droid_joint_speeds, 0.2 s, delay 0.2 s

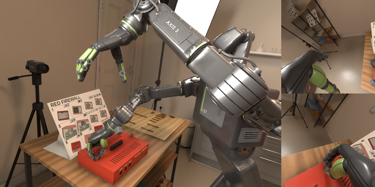R joints 73 23 -86 87 38 -75 77, 582 -67 91, 0 1 -100, 99 -13 0, 10, tips 10 33 123, 24 58 125, 6 58 126, -10 40 60, -21 39 54. L joints 110 23 -68 72 71 -99 45, 578 122 478, 0 0 -100, -100 0 0, 96, tips 15 12 123, 21 -106 124, 4 -106 125, -13 -107 122, -28 -104 102. Torso joints 442. Base. Camera 599 616 568, -25 -93 -25, -97 23 11

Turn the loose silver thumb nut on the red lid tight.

[-0.02, -0.15, 0.04, -0.15, -0.04, -0.24, 0.30, 1.00, 0.011, 0.023, -0.013, -0.002, -0.019, -0.008, -0.002, -0.008, -0.004, 0.000, 0.002, -0.005, -0.002, 0.006, -0.005, 0.00, 0.00, 0.00, 0.00, 0.00, 0.00, 0.00, 0.00, 0.000, 0.000, 0.000, 0.000, 0.000, 0.000, 0.000, 0.000, 0.000, 0.000, 0.000, 0.000, 0.000, 0.000, 0.000, 0.001, 0.000, -0.001, 0.00]
